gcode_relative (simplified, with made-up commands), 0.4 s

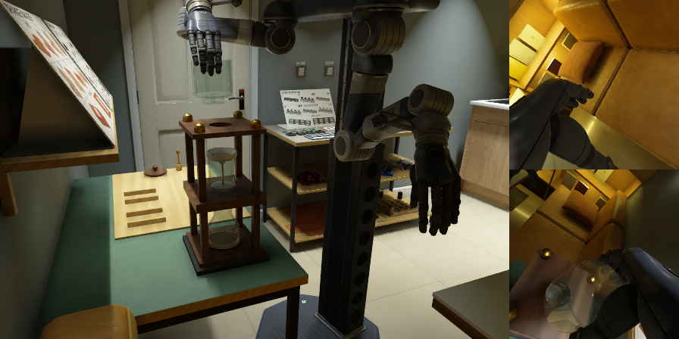R 448 14 503, 0 0 -100, 28 96 0, 96, tips 15 -8 123, 22 108 122, 5 103 125, -12 99 121, -28 100 105. L 223 481 237, 0 0 -100, -70 -72 0, 96, tips 15 12 123, 21 -106 124, 4 -106 125, -13 -107 122, -28 -104 102. Base. Camera 853 857 547, -51 -80 -32, -85 53 0

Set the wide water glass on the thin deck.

T1 G91 G1 X-4.6 Y28.4 Z-16.3 A0.2 B-0.1 C4.8 S82.8
T1 M100 (index) 0.0 -1.2 0.0
T1 M100 (middle) -0.3 -1.0 -0.7
T2 G91 G1 X0.1 Y0.6 Z-0.3
